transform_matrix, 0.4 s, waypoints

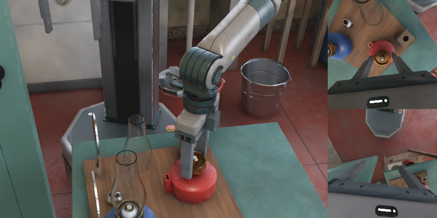R 461 35 1036, 0 0 -100, 0 100 0, 128. L 710 425 882, 0 0 -100, -97 23 0, 72. Camera 1416 516 1604, -76 -18 -63, -24 97 2
right matrix: -1.000 0.001 -0.003 0.461 0.001 1.000 -0.002 0.035 0.003 -0.002 -1.000 1.036; gripper: 0.128
left matrix: -0.234 -0.972 -0.002 0.710 -0.972 0.234 0.003 0.425 -0.002 0.003 -1.000 0.882; gripper: 0.072

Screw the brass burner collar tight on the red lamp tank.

right matrix: -1.000 0.001 -0.002 0.461 0.001 1.000 -0.001 0.035 0.002 -0.001 -1.000 1.036
left matrix: 0.688 -0.726 -0.004 0.710 -0.726 -0.688 0.001 0.425 -0.003 0.002 -1.000 0.883
